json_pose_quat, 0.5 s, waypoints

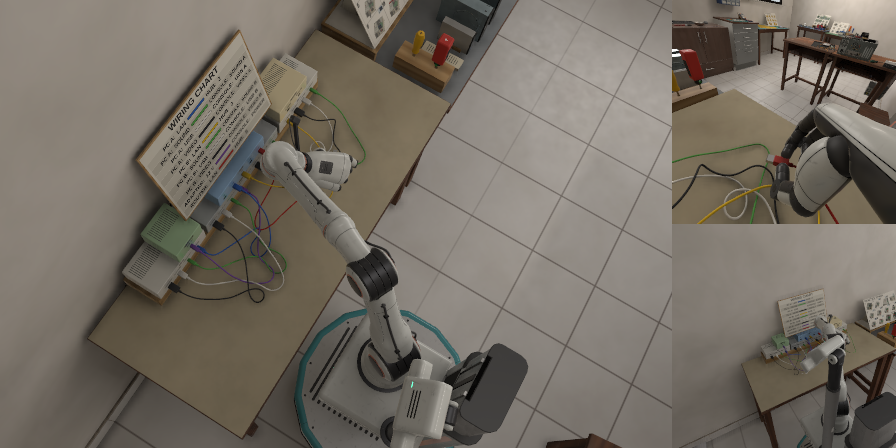R 491 -403 103, 15 -42 -89, -94 -34 0, 1, tips 25 50 154, 26 80 156, 10 64 88, -15 61 79, -31 60 72. Base. Camera 137 379 1973, 12 -31 -94, -86 -52 6
{"arm": {"position": [0.491, -0.403, 0.103], "rotation": [0.132, 0.796, -0.559, 0.189], "gripper": 0.001, "thumb": [0.025, 0.050, 0.154], "index": [0.026, 0.080, 0.156], "middle": [0.010, 0.064, 0.088], "ring": [-0.015, 0.061, 0.079], "little": [-0.031, 0.060, 0.072]}, "base": [0.000, 0.000, 0.000]}

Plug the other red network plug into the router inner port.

{"arm": {"position": [0.493, -0.416, 0.105], "rotation": [0.128, 0.808, -0.543, 0.191], "gripper": 0.000, "thumb": [0.025, 0.055, 0.152], "index": [0.027, 0.074, 0.153], "ring": [-0.014, 0.062, 0.079], "little": [-0.031, 0.060, 0.071]}}
